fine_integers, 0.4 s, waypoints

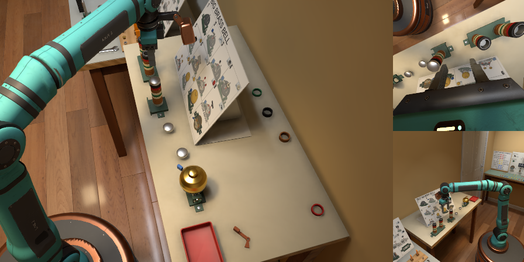R 640 263 170, 0 0 -100, 48 88 0, 53. Camera 266 -535 959, 33 48 -81, 82 -57 0
64019,26288,17000,7775,30438,72,5303

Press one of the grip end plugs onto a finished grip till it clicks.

59778,9770,17174,10345,29641,16,5331
